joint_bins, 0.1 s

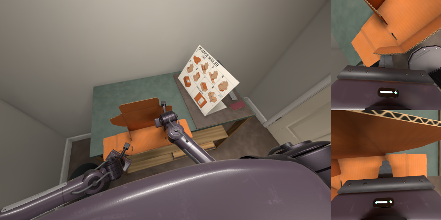R joints -4 6 -26 99 19 -68 8, 485 -108 88, 43 1 -90, 1 -100 -1, 0. L joints 27 53 -89 111 7 -59 37, 368 155 50, 51 0 -86, -63 -68 -37, 0. Torso joints 943. Base. Head -16 56. Camera 120 -17 782, 54 -15 -83, -27 -96 0

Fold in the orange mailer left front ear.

128 128 128 128 128 128 128 0 128 125 134 126 114 127 129 0 128 128 128 128 128 128
